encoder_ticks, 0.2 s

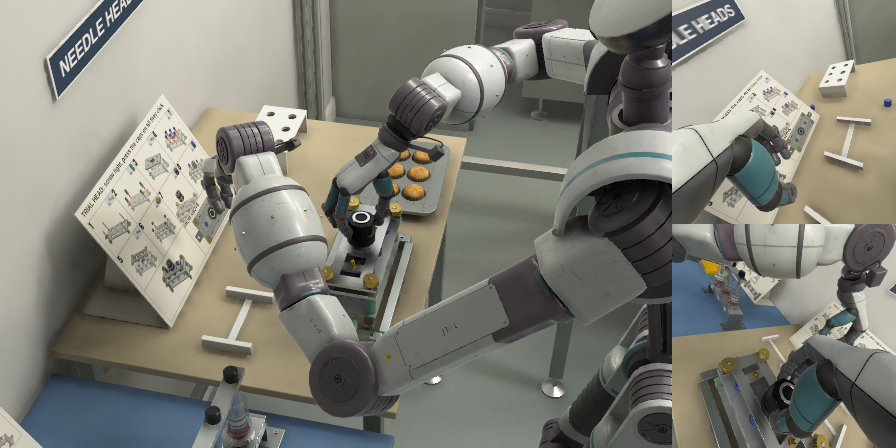R joints 55 55 -58 134 46 -70 36, 505 -103 173, 1 1 -100, 81 58 1, 46, tips 21 24 153, 34 89 155, 9 90 155. L joints 59 17 -43 94 39 -82 13, 748 -43 193, 0 0 -100, -82 58 0, 38, tips 21 -29 153, 34 -87 154, 9 -87 154. Torso joints 554. Base. Camera 93 1259 1349, 25 -73 -64, -95 -30 -3
2679,2677,1384,3578,2576,1251,2459,46,21,24,153,34,89,155,9,90,155,2721,2243,1557,3120,2493,1118,2193,38,21,-29,153,34,-87,154,9,-87,154,554,0,0,2048

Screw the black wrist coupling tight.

2658,2632,1390,3613,2442,1097,2672,31,23,41,150,33,79,153,8,80,152,2721,2243,1556,3121,2492,1118,2194,38,21,-29,153,33,-88,154,9,-87,154,554,0,0,2048
